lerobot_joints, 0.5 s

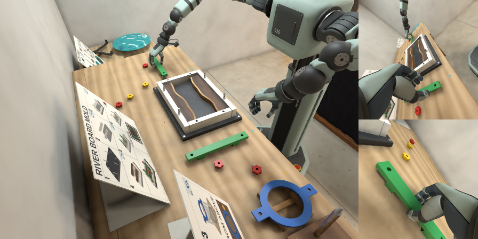R joints 114 54 30 80 17 -4 -63, 584 -412 26, 1 0 -100, 99 11 1, 26, tips 13 19 105, 18 58 106, 3 57 105, -11 56 102. L joints 150 69 31 111 46 -35 -110, 427 288 168, 0 -1 -100, -35 94 -1, 26, tips 13 -20 105, 18 -58 106, 4 -58 106, -11 -59 102. Torso joints 743. Base. Camera 856 707 681, -23 -69 -69, -92 38 -7
{"right_j1.pos": 113.7, "right_j2.pos": 54.4, "right_j3.pos": 30.4, "right_j4.pos": 80.3, "right_j5.pos": 16.8, "right_j6.pos": -4.3, "right_j7.pos": -63.2, "right_grip.pos": 32, "right_thumb_x.pos": 12.8, "right_thumb_y.pos": 18.9, "right_thumb_z.pos": 104.8, "right_index_x.pos": 17.8, "right_index_y.pos": 57.9, "right_index_z.pos": 105.6, "right_middle_x.pos": 3.2, "right_middle_y.pos": 56.7, "right_middle_z.pos": 105.5, "right_ring_x.pos": -10.7, "right_ring_y.pos": 55.9, "right_ring_z.pos": 102.5, "left_j1.pos": 150.3, "left_j2.pos": 69.0, "left_j3.pos": 31.1, "left_j4.pos": 111.0, "left_j5.pos": 46.0, "left_j6.pos": -35.1, "left_j7.pos": -109.8, "left_grip.pos": 32, "left_thumb_x.pos": 12.8, "left_thumb_y.pos": -20.2, "left_thumb_z.pos": 104.7, "left_index_x.pos": 17.8, "left_index_y.pos": -58.3, "left_index_z.pos": 105.6, "left_middle_x.pos": 3.8, "left_middle_y.pos": -58.4, "left_middle_z.pos": 105.6, "left_ring_x.pos": -10.5, "left_ring_y.pos": -58.5, "left_ring_z.pos": 102.4, "t1.pos": 743.1, "forward.pos": 0.0, "left.pos": 0.0, "turn_left.pos": 0.0}

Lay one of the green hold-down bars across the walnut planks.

{"right_j1.pos": 113.7, "right_j2.pos": 54.4, "right_j3.pos": 30.3, "right_j4.pos": 80.3, "right_j5.pos": 16.8, "right_j6.pos": -4.3, "right_j7.pos": -63.2, "right_grip.pos": 10, "right_thumb_x.pos": 15.0, "right_thumb_y.pos": 46.2, "right_thumb_z.pos": 95.6, "right_index_x.pos": 16.8, "right_index_y.pos": 42.6, "right_index_z.pos": 101.1, "right_middle_x.pos": 3.2, "right_middle_y.pos": 49.7, "right_middle_z.pos": 103.1, "right_ring_x.pos": -9.8, "right_ring_y.pos": 48.5, "right_ring_z.pos": 100.9, "left_j1.pos": 150.3, "left_j2.pos": 69.0, "left_j3.pos": 31.1, "left_j4.pos": 111.0, "left_j5.pos": 46.0, "left_j6.pos": -35.1, "left_j7.pos": -109.8, "left_grip.pos": 32, "left_thumb_x.pos": 12.7, "left_thumb_y.pos": -20.3, "left_thumb_z.pos": 104.7, "left_index_x.pos": 17.8, "left_index_y.pos": -58.2, "left_index_z.pos": 105.6, "left_middle_x.pos": 3.8, "left_middle_y.pos": -58.5, "left_middle_z.pos": 105.5, "left_ring_x.pos": -10.5, "left_ring_y.pos": -58.6, "left_ring_z.pos": 102.4, "t1.pos": 743.1, "forward.pos": 0.0, "left.pos": 0.0, "turn_left.pos": 0.0}
